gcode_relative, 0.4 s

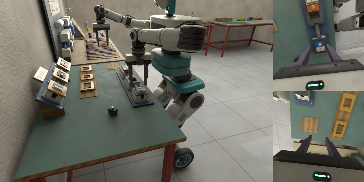R 428 -419 188, 0 0 -100, 100 -3 0, 62. L 334 189 105, 0 0 -100, -100 7 0, 68. Base. Camera 595 950 508, -27 -83 -49, -95 32 -1

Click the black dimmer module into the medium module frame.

T2 G91 G1 X75.6 Y42.1 Z-2.2 A-0.2 B-0.1 C-20.0 S67.7
